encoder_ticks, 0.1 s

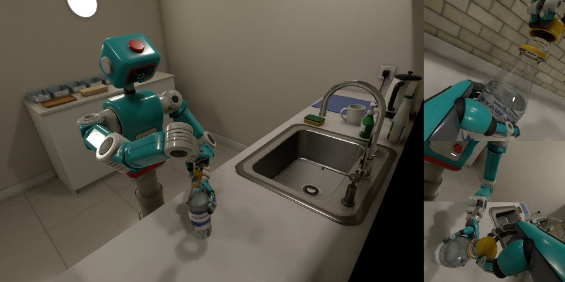R joints 92 12 -52 44 99 -108 -73, 397 -51 231, 0 0 -100, -38 92 0, 25, tips 10 12 82, 16 46 83, 4 47 83, -6 28 38, -15 28 34. L joints 30 22 -52 103 -12 -25 132, 394 -51 116, 29 -95 -14, -96 -30 0, 55, tips 10 1 83, 13 -65 83, 3 -63 84, -9 -64 81, -19 -64 70. Torso joints 434. Camera 800 -386 617, -62 61 -49, 72 69 -6
3097,2189,1461,2549,3174,817,1218,25,10,12,82,16,46,83,4,47,83,-6,28,38,-15,28,34,2387,2304,1458,3217,1908,1762,3545,55,10,1,83,13,-65,83,3,-63,84,-9,-64,81,-19,-64,70,434

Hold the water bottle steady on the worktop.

3085,2202,1465,2585,3179,819,1237,10,11,27,78,15,39,81,4,39,80,-6,28,38,-14,27,34,2388,2305,1458,3219,1909,1760,3545,40,14,-44,73,13,-37,83,3,-52,83,-8,-55,82,-18,-65,70,434
